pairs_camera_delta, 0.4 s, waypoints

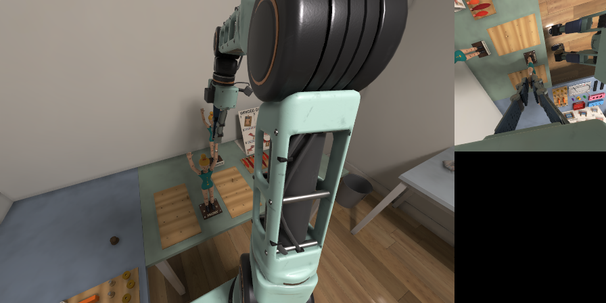R -37 -54 597, -14 80 58, 42 58 -70, 11. Base. Camera 766, 0 -77 -64

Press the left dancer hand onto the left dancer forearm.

position x=-3 y=+22 z=+14 grip=-11
